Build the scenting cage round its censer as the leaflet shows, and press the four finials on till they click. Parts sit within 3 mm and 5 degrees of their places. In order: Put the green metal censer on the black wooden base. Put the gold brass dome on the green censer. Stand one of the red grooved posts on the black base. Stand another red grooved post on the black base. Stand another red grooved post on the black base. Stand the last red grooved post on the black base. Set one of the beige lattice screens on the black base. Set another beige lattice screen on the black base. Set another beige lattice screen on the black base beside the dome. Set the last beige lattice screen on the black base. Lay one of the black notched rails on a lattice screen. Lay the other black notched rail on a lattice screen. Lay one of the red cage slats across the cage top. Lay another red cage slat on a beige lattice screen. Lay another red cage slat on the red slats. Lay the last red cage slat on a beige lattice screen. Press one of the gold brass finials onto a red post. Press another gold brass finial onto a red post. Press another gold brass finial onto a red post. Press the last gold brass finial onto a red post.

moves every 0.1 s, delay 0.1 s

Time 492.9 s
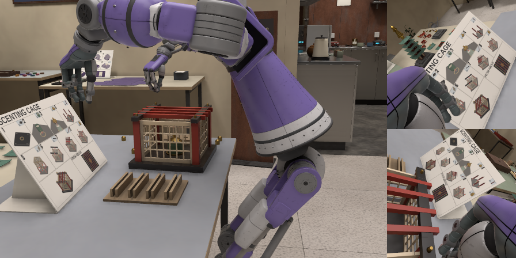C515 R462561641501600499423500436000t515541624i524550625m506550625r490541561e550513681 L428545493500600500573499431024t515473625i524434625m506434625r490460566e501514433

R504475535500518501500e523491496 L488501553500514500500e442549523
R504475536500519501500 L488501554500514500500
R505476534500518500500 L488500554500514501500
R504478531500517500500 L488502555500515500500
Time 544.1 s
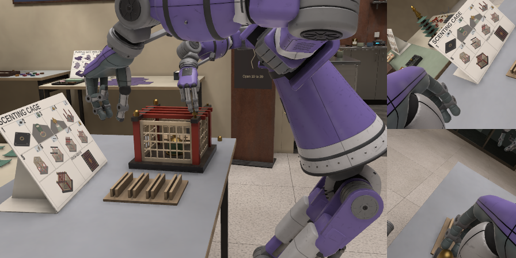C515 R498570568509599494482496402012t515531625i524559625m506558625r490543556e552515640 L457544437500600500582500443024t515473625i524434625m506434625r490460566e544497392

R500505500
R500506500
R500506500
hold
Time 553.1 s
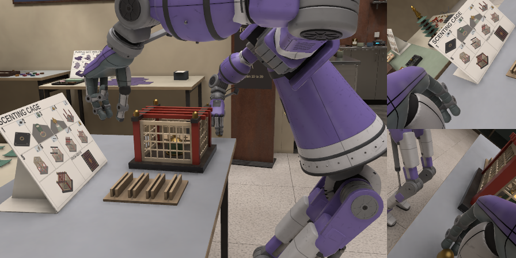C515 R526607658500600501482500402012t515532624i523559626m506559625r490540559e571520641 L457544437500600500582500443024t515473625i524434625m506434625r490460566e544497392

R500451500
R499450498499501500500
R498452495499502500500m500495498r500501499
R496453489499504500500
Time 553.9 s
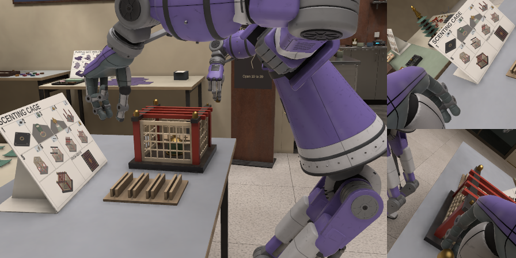C515 R522572648500600501470501405012t515532624i523559626m506559625r490542556e590516637 L457544437500600499582500443024t515473625i524434625m506434625r490460566e544497392

R484480454499518500500e518504494
R483484451499519500500e516502494
R483487453499518500500
R487496462498515500500
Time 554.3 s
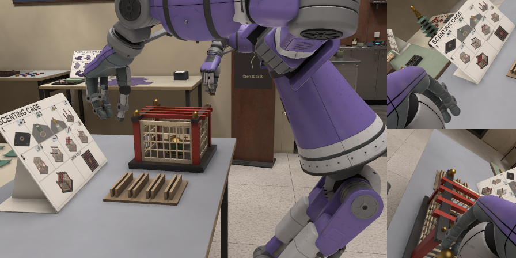C515 R515563628501600501445501416012t515532624i523559626m506559625r490542556e596516635 L457544436500600499582500443024t515473625i524434625m506434625r490460566e544497392

R489504470498512500500
R494513482498507500500
R497516492499503500500
R499512498
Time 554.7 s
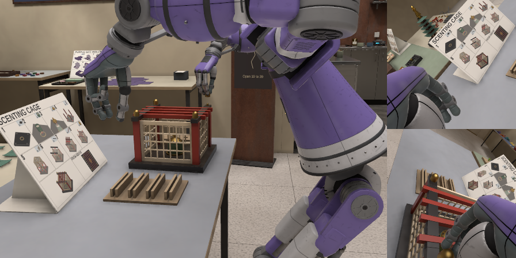C515 R511567619501600499436500423012t515532624i523559626m506559625r490542556e597515634 L457544437500600500582500443024t515473625i524434625m506434625r490460566e544497392

hold
R500501500
hold
hold
R500502500
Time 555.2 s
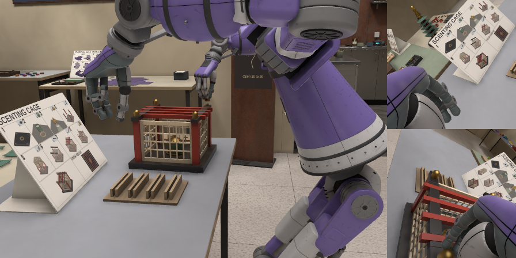C515 R511568619501600499436500423012t515532624i523559626m506559625r490542556e597515634 L457544437500600500582500443024t515473625i524434625m506434625r490460566e544497392

R500504500
R500506500
R500506500
R500506500
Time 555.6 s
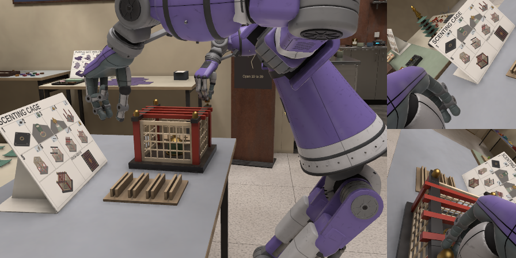C515 R511570619501600499436500423012t515532624i523559626m506559625r490542556e597515634 L457544437500600500582500443024t515473625i524434625m506434625r490460566e544497392

R500505500t500512497r500501499
R500505500
R500505500
hold
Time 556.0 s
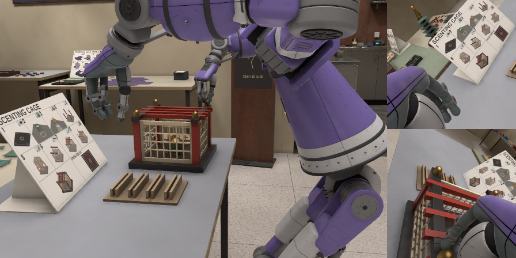C515 R511572619501600499436500423012t515532625i523559626m506559625r490543555e596515634 L457544437500600500582500443024t515473625i524434625m506434625r490460566e544497392

R500502500
hold
hold
Rt500515495i499492497m500494497r500500501
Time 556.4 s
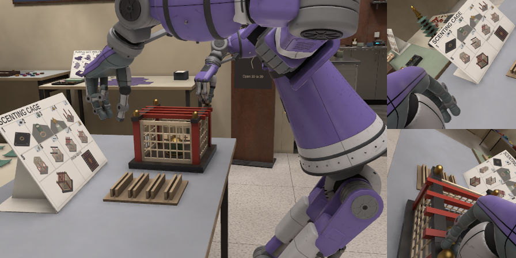C515 R511572619501600499436500423012t515532625i523559626m506559625r490543555e596515634 L457544436500600500582500443024t515473625i524434625m506434625r490460566e544497392

R500503500t501523492i498488496m500490496
R500505500t502525490i498487495m500489495
R500507500t502525490
R500509501m499489495
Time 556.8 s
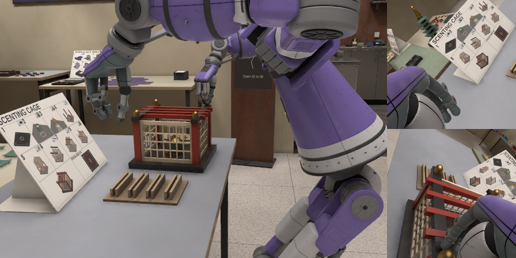C515 R511573619500600499436500424011t515533624i524558625m507559625r490543556e596515634 L457544436500600500582500443024t515473625i524434625m506434625r490460566e544497392

R501511501
hold
hold
R500507501
R500504501
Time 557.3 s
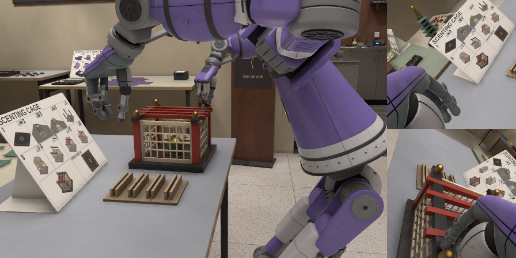C515 R511573619500600499435499424010t514533624i524558625m506559624r490543556e596515634 L457544436500600500582500443024t515473625i524434625m506434625r490460566e544497392

R501501501
R501499501
hold
R500500500
